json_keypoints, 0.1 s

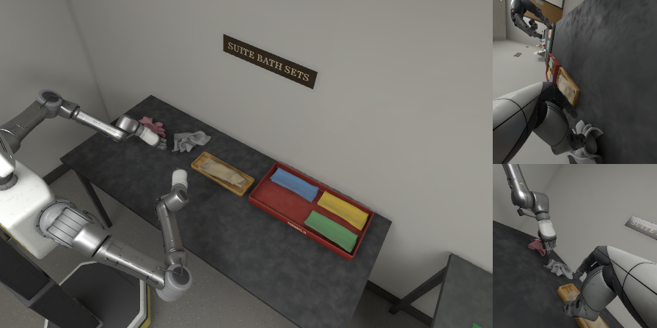R 582 -221 173, 41 30 -86, 70 51 50, 27, tips 14 21 134, 16 81 136, 7 47 80, -11 43 71. L 744 55 105, 62 -3 -78, 11 99 4, 19, tips 14 -26 134, 17 -76 135, 7 -47 80, -11 -44 71. Base. Camera -66 -941 1433, 56 31 -77, 55 -84 6
{"right": {"points": [532.7, -256.5, 276.3, 565.3, -232.8, 160.8, 598.1, -208.9, 184.5], "thumb": [13.7, 20.8, 134.2], "index": [16.3, 81.2, 135.7], "middle": [7.0, 47.0, 79.9], "ring": [-10.7, 43.3, 71.1]}, "left": {"points": [669.8, 59.7, 199.3, 746.5, 75.0, 106.2, 742.3, 35.9, 104.7], "thumb": [14.5, -25.8, 134.2], "index": [16.7, -75.7, 135.2], "middle": [6.9, -47.0, 79.8], "ring": [-10.8, -43.7, 71.3]}, "base": [0.0, 0.0, 0.000]}

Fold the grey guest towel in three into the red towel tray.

{"right": {"points": [532.7, -256.7, 276.3, 565.2, -232.9, 160.8, 598.1, -209.1, 184.6], "thumb": [13.8, 20.6, 134.2], "index": [16.6, 80.9, 135.6], "middle": [6.9, 46.4, 79.9], "ring": [-10.7, 43.1, 70.9]}, "left": {"points": [681.8, 59.9, 175.0, 759.5, 68.8, 81.9, 753.0, 30.0, 81.0], "thumb": [14.8, -25.8, 134.1], "index": [16.6, -75.8, 135.2], "ring": [-10.8, -43.9, 71.5]}, "base": [0.0, 0.2, 0.000]}
